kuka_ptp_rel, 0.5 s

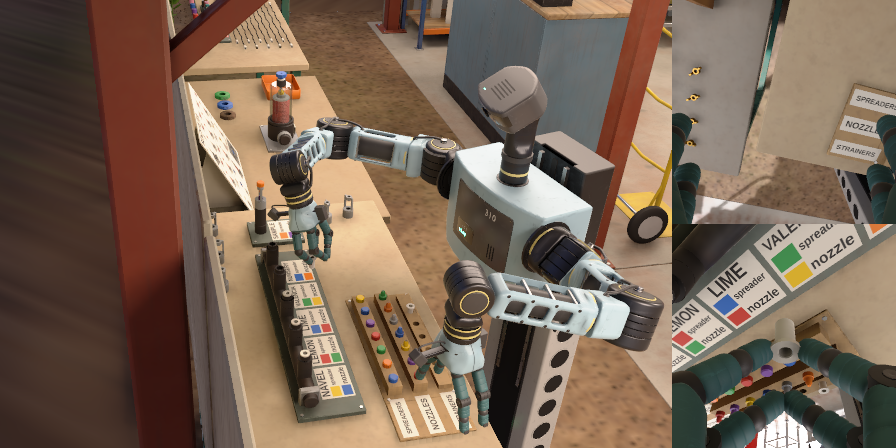R joints 90 51 -77 101 -67 98 14, 429 -165 1035, -23 27 -94, -77 -64 0, 13, tips 19 -14 130, 19 16 130, -19 6 127, -19 -6 127. L joints 134 65 -116 87 -73 106 -70, 462 401 1126, 0 0 -100, 0 -100 0, 112, tips 19 66 131, 19 -66 131, -19 -66 131, -19 66 131. Torso joints 680. Base. Camera 1113 1166 2076, -40 -74 -54, -89 45 5

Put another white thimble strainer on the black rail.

R: PTP_REL {A1 -0.65, A2 -2.22, A3 -0.47, A4 -12.76, A5 -2.97, A6 2.87, A7 -10.55}
R: GRIP(0.0)
L: PTP_REL {A1 0.08, A2 0.11, A3 0.02, A4 0.14, A5 -0.02, A6 0.05, A7 0.05}
